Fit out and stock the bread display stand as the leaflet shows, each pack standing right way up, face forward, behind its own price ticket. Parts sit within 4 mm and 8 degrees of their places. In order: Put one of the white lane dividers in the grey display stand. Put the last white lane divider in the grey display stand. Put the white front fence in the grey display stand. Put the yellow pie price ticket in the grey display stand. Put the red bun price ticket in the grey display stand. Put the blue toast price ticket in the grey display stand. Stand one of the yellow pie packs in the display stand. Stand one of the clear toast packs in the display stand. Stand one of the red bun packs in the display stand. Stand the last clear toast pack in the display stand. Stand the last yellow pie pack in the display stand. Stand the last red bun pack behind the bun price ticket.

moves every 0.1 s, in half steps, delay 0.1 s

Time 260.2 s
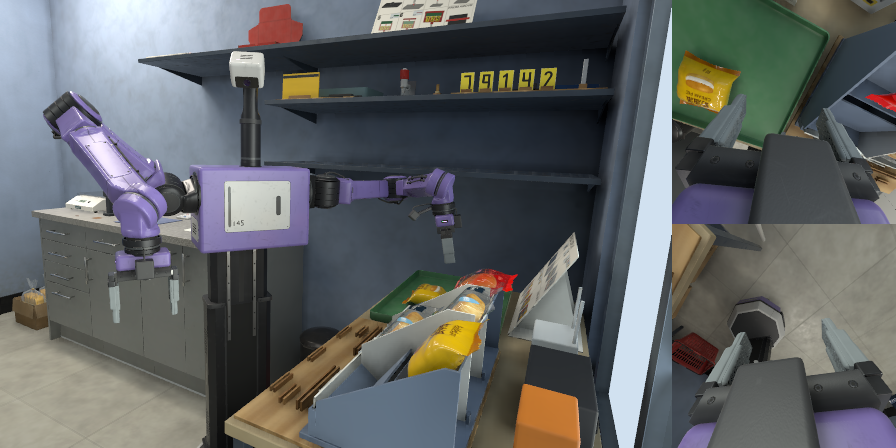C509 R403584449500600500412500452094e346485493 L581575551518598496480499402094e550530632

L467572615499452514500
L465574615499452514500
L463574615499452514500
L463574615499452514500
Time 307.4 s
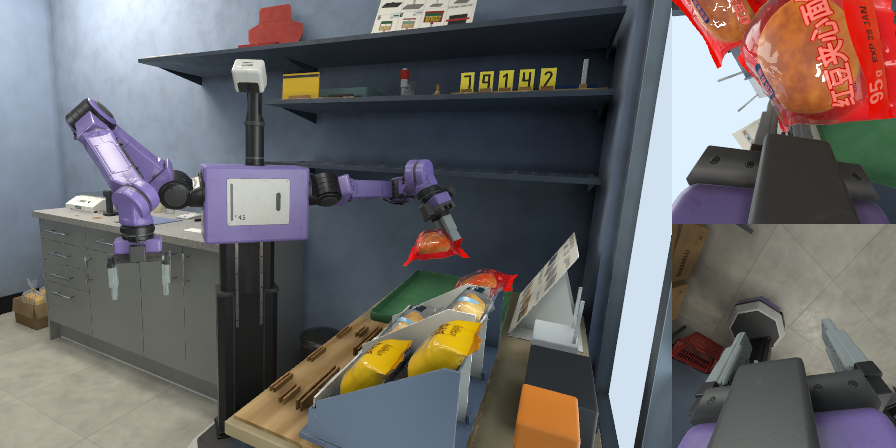C509 R387584477500600500407500463094e336485528 L578558534544581462471553580019e556532637

L468496421475512459500
L468500425475510459500
L468498427475510461500
L473500439477510464500
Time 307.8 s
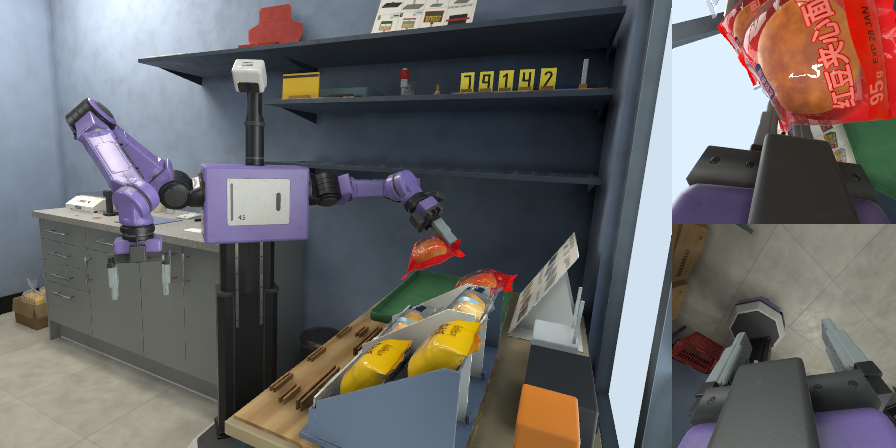C509 R387584477500600500407500463094e336485528 L573557521558563449491567573019e557529632

L479498452481508472500
L487498470
L494498486494502492500
hold
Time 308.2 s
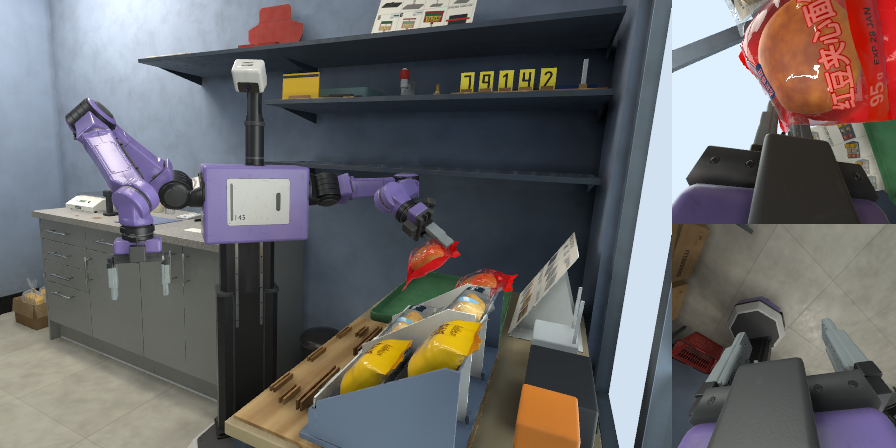C509 R387584477500600500407500463094e336485528 L570557513564549441504574567019e558527626

hold
hold
hold
hold
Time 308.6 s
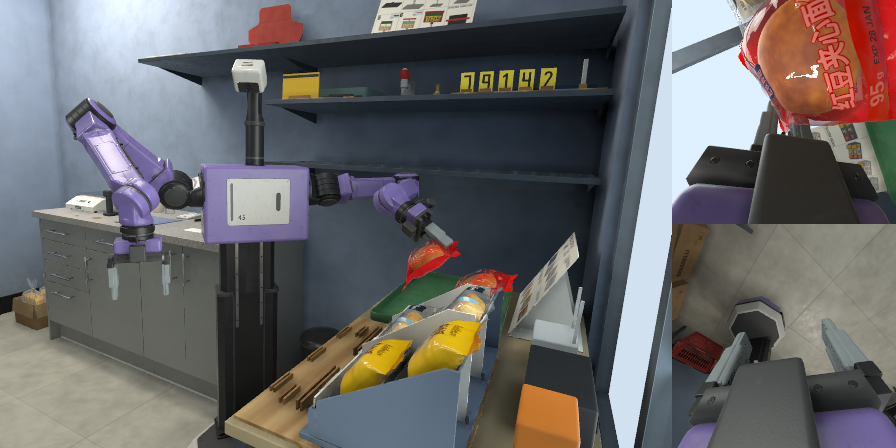C509 R387584477500600500407500463094e336485528 L570557513564548441505575566019e559527626

hold
hold
hold
hold
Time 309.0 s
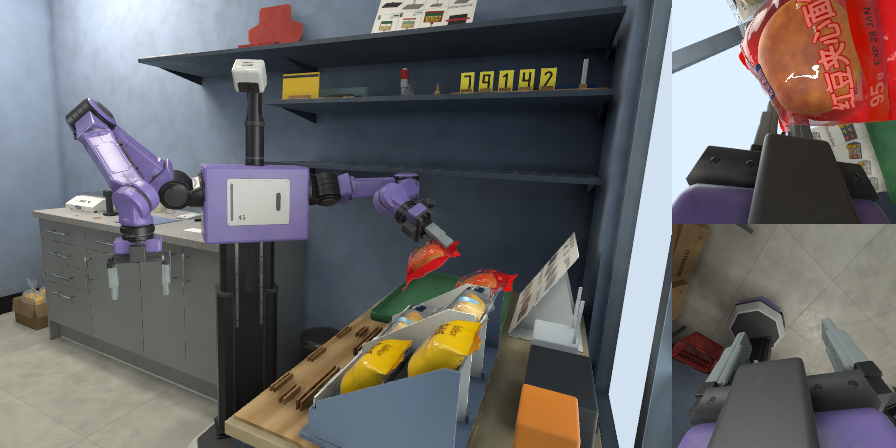C509 R387584477500600500407500463094e336485528 L570557513564548441505575566019e559527626

hold
hold
hold
hold
hold
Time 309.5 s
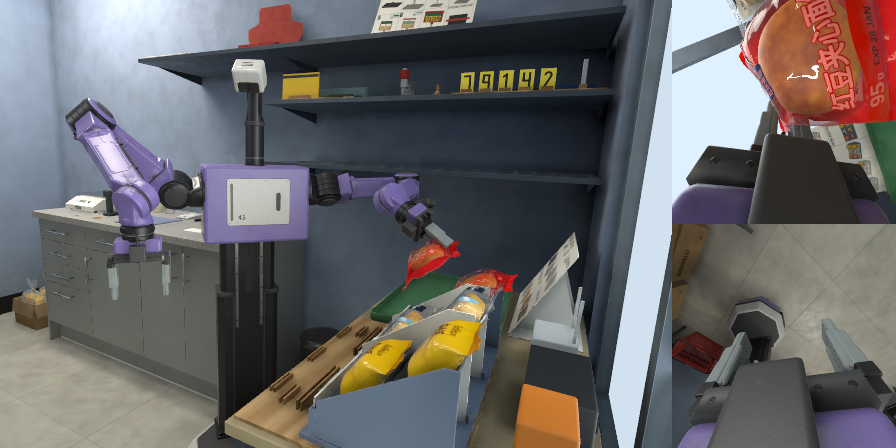C509 R387584477500600500407500463094e336485528 L570557513564548441505575566019e559527626

hold
hold
hold
hold
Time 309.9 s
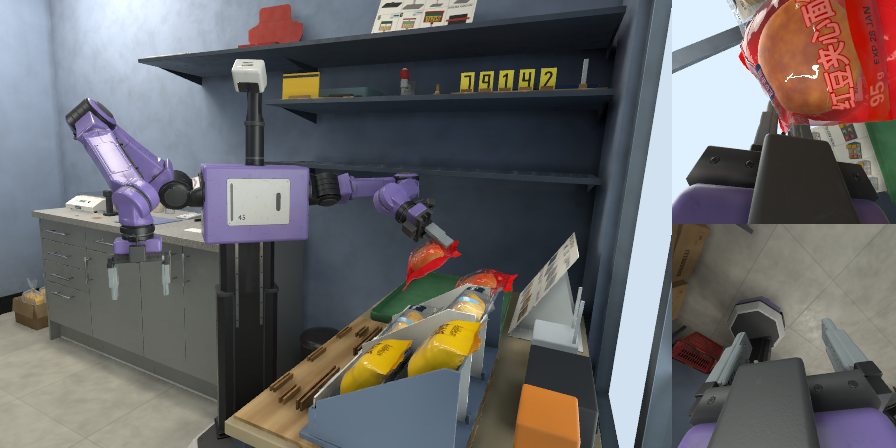C509 R387584477500600500407500463094e336485528 L570557513564548441505575566019e559527626

hold
hold
hold
hold
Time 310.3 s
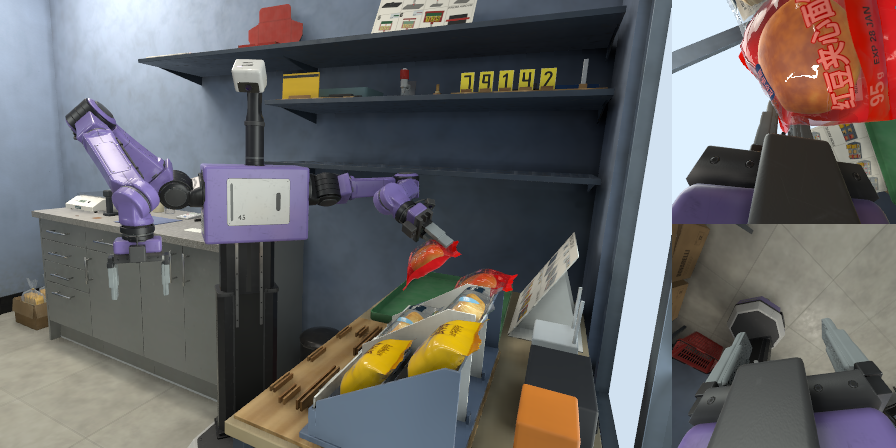C509 R387584477500600500407500463094e336485528 L570557513564548441505575566019e559527626

hold
L500508498494504496500
L502518496486506492500
L506534492478510488500
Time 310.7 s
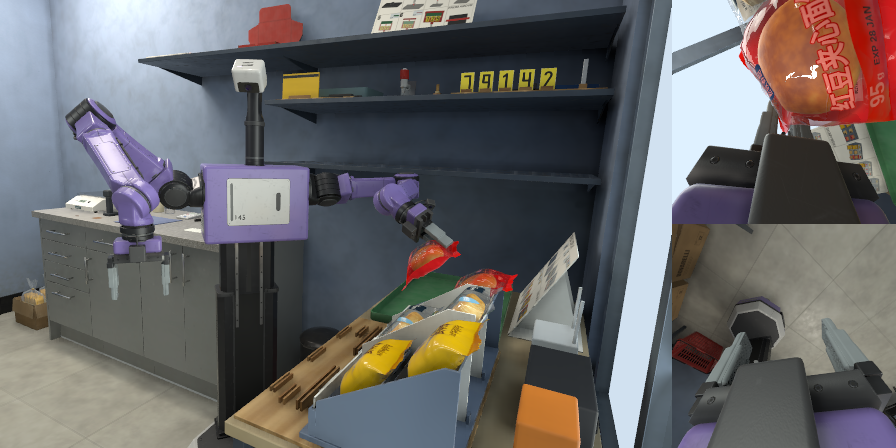C509 R387584477500600500407500463094e336485528 L570558513564547439506576565019e559527626

L508548490476512487500
L510566490480510490500
L512578490
L512578492
